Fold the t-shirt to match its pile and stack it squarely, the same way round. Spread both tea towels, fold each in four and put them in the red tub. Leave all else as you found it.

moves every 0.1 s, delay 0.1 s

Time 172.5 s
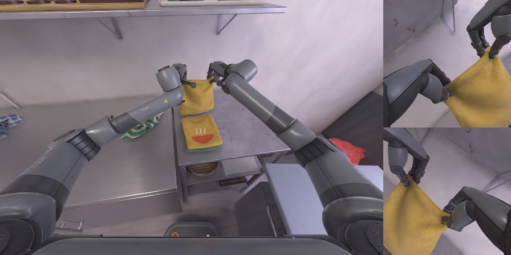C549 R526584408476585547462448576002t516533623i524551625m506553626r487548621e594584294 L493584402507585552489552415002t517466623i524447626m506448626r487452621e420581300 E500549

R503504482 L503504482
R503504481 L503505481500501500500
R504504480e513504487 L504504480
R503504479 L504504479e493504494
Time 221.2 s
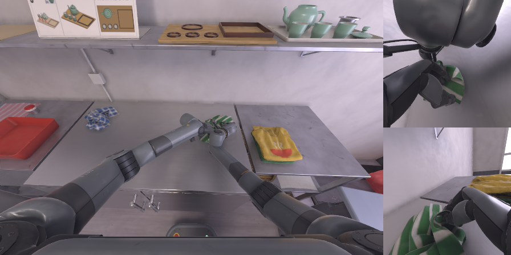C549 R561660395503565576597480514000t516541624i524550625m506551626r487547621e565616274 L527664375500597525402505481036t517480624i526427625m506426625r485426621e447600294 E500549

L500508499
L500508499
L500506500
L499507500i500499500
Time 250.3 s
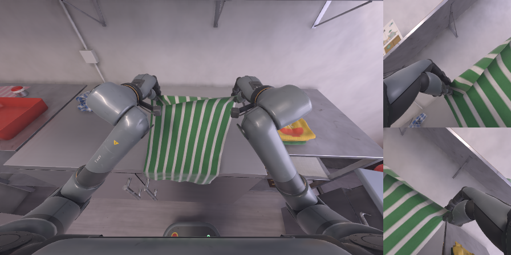C549 R543572349496585552494448585000t514543623i524550625m506552626r487547621e589613262 L470572351507585552489552415000t516461625i524446626m506447626r487452621e412608266 E500549

B524500500
B512500500
hold
hold
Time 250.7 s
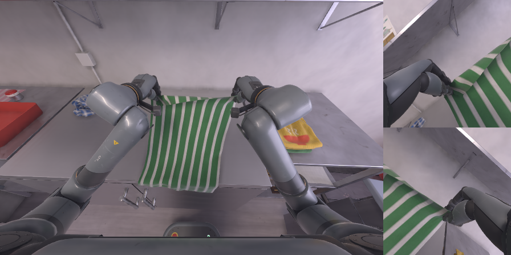C549 R543572349496586552494448585000t514543623i524550625m506552626r487547621e589613264 L470572351507585552489552415000t516461625i524446626m506447626r487452621e412608268 E500549

hold
hold
hold
hold
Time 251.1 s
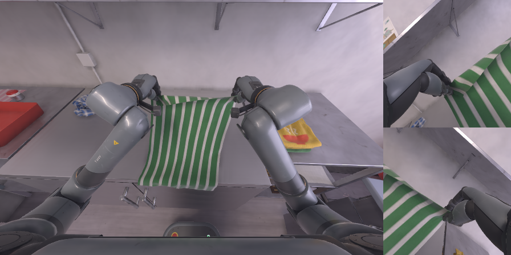C549 R543572349496585552494448585000t514543623i524550625m506552626r487547621e589613265 L470572351507585552489552416000t516461625i524446626m506447626r487452621e412609269 E500549

hold
hold
hold
hold
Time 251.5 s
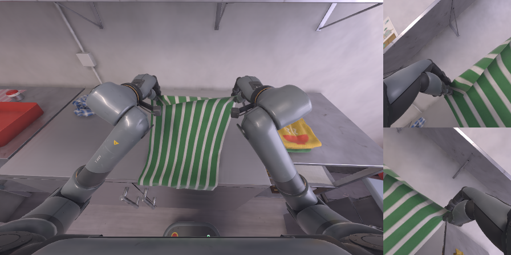C549 R543572349496585552494448585000t514543623i524550625m506552626r487547621e589614266 L470572352507585552489552416000t516461625i524446626m506447626r487452621e412609270 E500549

R501506505 L500506505
R501511510 L501511509
R501514513499500500500 L501514511
R502515515 L501515513499500500500
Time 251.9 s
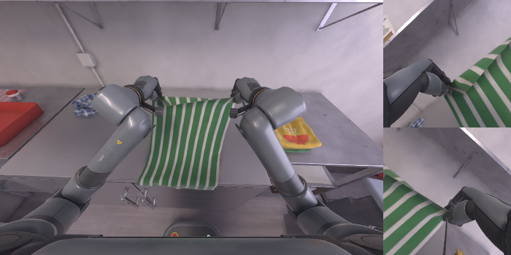C549 R544574351497585552494448585000t514543623i524550625m506552626r487547621e589614264 L470574353507585552489552416000t516461625i524446626m506447626r487452621e412609269 E500549

R502517516 L501517515
R502519517500501500500 L502519516499499500500
R502520519499501500500 L502520516
R502520520 L502520517
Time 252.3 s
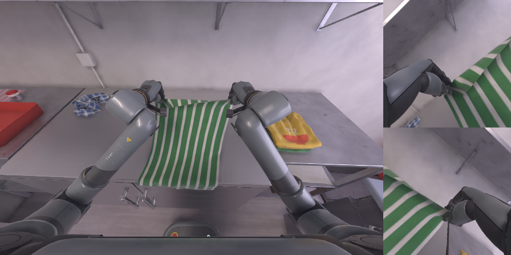C549 R544583359497586551495449586000t514543623i524550625m506552626r487547621e589615262 L471583361506586550489551415000t516461625i524446626m506447626r487452621e413610268 E500549

R502521520 L501522518499500500500
R502522520499500500500 L501522518
R502522521 L501522518499500500500
R502522522499501500500 L501522519
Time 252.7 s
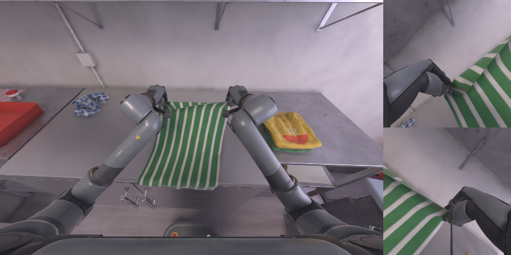C549 R545592368497587549495451587000t514543623i524550625m506552626r487547621e588615262 L472592369506587549489550414000t516461625i524446626m506447627r487452621e415611267 E500549

R502522522 L501522519499499500500
R502521521 L501522519
R502521521499501500500 L501521518499500500500
R501521520498501500500 L501520518498500500500
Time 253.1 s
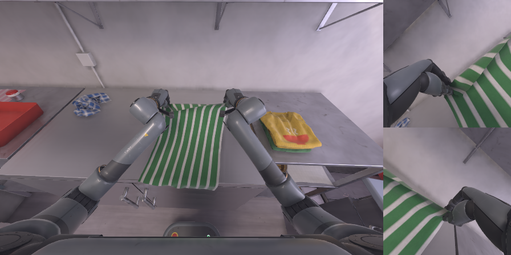C549 R546602378498588548496452587000t514543623i524550625m506552626r487547621e586616264 L472602377506588548490548413000t516461625i524446626m506447627r487452621e417612268 E500549

R501520520497501500500 L500520518497499501500
R501519519496500499500 L499519517497499501500e504496509
R501518518496500499500 L500518516497499500500e503496510
R501517517497501500500 L500517515497499500500e505497509
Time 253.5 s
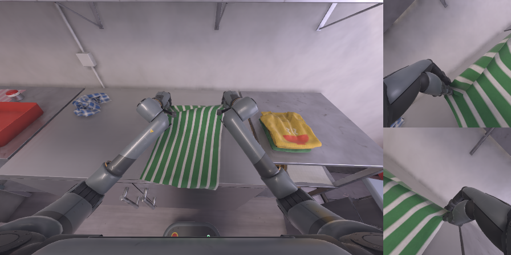C549 R546611387499590543496456590000t514543623i524550625m506552626r487547621e584615268 L473611385504590544490544411000t516461625i524446626m506447627r487452621e420611272 E500549

R501516517497501500500 L500516514497499500500
R501514515497501500500 L500514513497499500500
R501513514497501500500 L500513512497499500500
R501512513497500500500 L499512511497499500500
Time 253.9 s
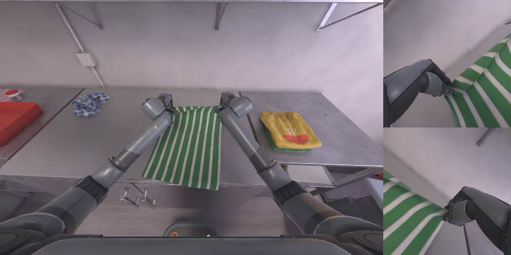C549 R546618394499592539498461592000t514543623i524550625m506552626r487547621e581613274 L473618391504592539492539409000t516461625i524446626m506447627r487452621e422610276 E500549

R501510511498500500500 L499511510497500501500
R501509510498501500500 L500510509498500501500
R501508509498501500500 L500509508498499500500
R500507507 L500506507
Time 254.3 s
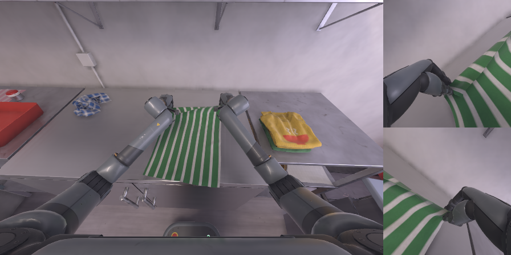C549 R547623399499594535499465593000t514543623i524550625m506553626r487547621e579611278 L473623395503593536492536407000t516461625i524446626m506447627r487452621e425609279 E500549

R500504504499500499500 L500503504499500500500
hold
hold
hold
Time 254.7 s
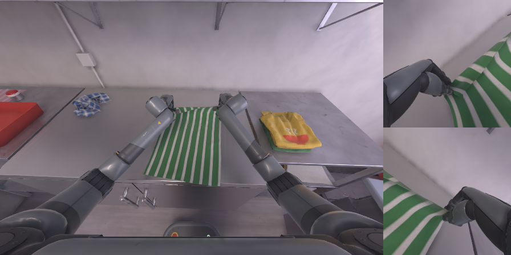C549 R547624400500594534499466594000t514543623i524550625m506553627r487547621e578610279 L473624397503594534492534406000t516461625i524446626m506447627r487452621e426608281 E500549

hold
hold
R499504504 L498504501
R497508508 L496508502
R496509509 L496509503
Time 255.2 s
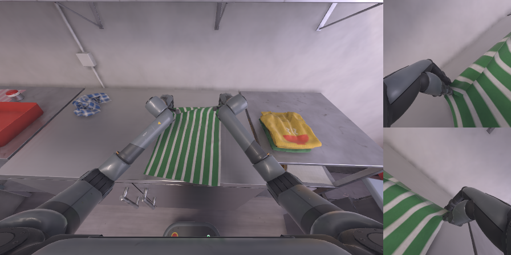C549 R547625401500594534499466594000t514543623i524550625m506553627r487547621e577610280 L473625397503594534492534406000t516461625i524446626m506447627r487452621e426608281 E500549

R497508508 L496508503
R497507507 L496507502
R497506507 L497507502
R498506507 L497507502
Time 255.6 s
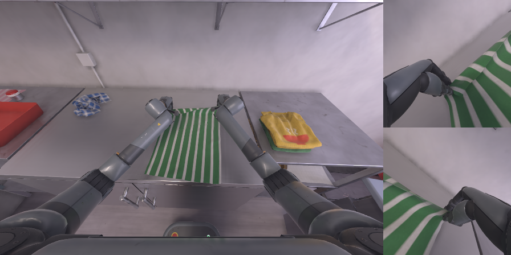C549 R545629404500594534499466594000t514543623i524550625m506553627r487547621e575609282 L471628398503594534492534406000t516461625i524446626m506447627r487452621e426608280 E500549

R498506506 L497506502
R499505505 L497505502
R499504504 L498504502
R499503503 L498503501
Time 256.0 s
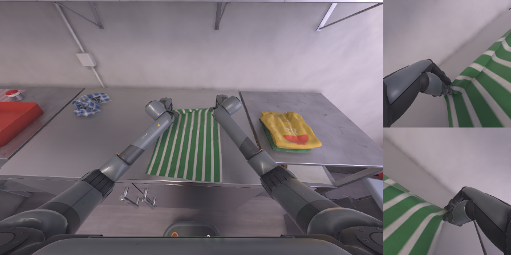C549 R544631407500594534499466594000t514543623i524550625m506553627r487547621e573608284 L471631399503594534492534406000t516461625i524446626m506447627r487452621e426609280 E500549

R499502503 L498502501
R500501502 L498502500
R500501501t507533482i498479489m500486492 L499501500t506459480
Rt506524488i499485493m500491494r500503501 Lt505468486i499517492m500510494r500498500
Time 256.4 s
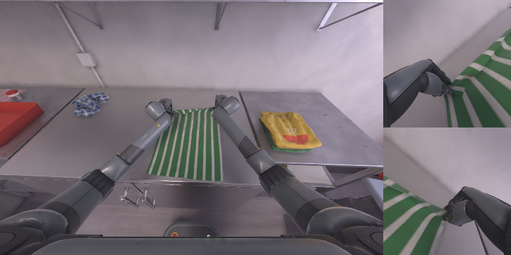C549 R543632409500594534499466594000t514543623i524550625m506553627r487547621e572608285 L470632400503594534492534406000t516461625i524446626m506447627r487452621e426609280 E500549

Rt504507497i500498498m500499497r499508501 Lt502488495i500503498m500502497r499493500
Rt502494500i501508500m500504498r499511501 Lt501502498i500497499m500496498r499492500
Rt502491501i501510501m500505499r499508500 Lt501505498i500497499m500496498r499492500
Rt502491501i501506499m500504499 Li500498499
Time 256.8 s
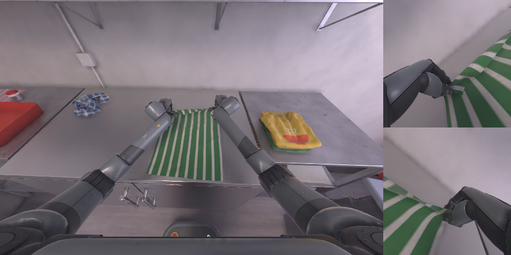C549 R543633409500594534499466594000t515543623i524553625m506555626r487552621e572608285 L470632400503594534492534406000t516461625i524444626m506445626r487448621e426609280 E500549

Rt501495501i500502500m500502500 Li500498499
Rt500499500i500499499 Li500499500
Rt500498500i500502500m500502500r500503500 Lt500503500i500497500m500497500r500496500
Ri500502500
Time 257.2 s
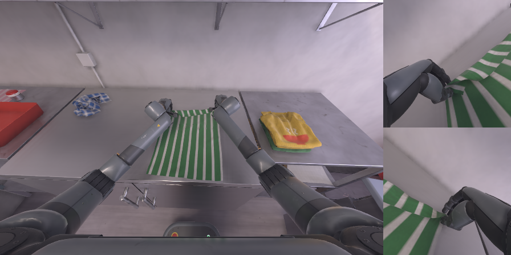C549 R543633409500594534499466594008t517534624i525559625m506559625r486558621e572608285 L470632400503594534492534406007t517465623i525441625m506441624r486442621e426609280 E500549

Rr500503500
Rm500501500
Rt500498500i500502500m500502500r500502500 Lt500503500i500497500m500497500r500497500
Rt500497500i500503500m500503500r500503500
hold
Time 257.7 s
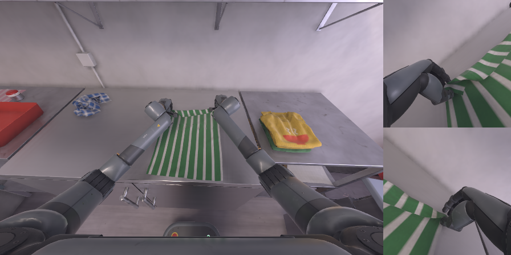C549 R543633409500594534499466594014t517532624i525562625m506562625r486562621e572608285 L470632400503594534492534406014t517469623i525438624m506437624r486437621e426609280 E500549

hold
Rt500498500i500502500m500502500r500502500 Lt500503500i500497500m500497500r500497500
Rt500497500i500503500m500503500r500503500
Rm500503500 L500499499
hold
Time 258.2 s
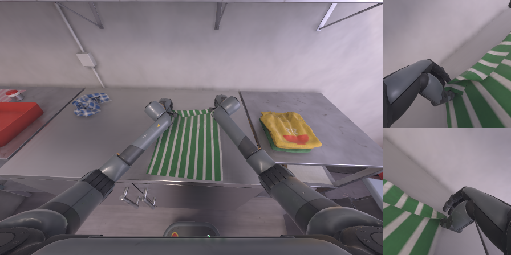C549 R543633409500594534499466594020t517529624i525565625m506565625r486565621e572608285 L470632400503594534492534406021t517472623i525434624m506434624r486434621e426609280 E500549

Rt500498500i500502500m500502500r500502500 Lt500504500i500496500m500497500r500497500
R500499500t500497500i500503500m500503500r500503500 L500500499
Rt500498500i500502500m500502500r500502500 L501499499r500497500
R499498500t500495500i500505500m500505500r500505500 L501499498t500504500i500496500m500496500r500496500
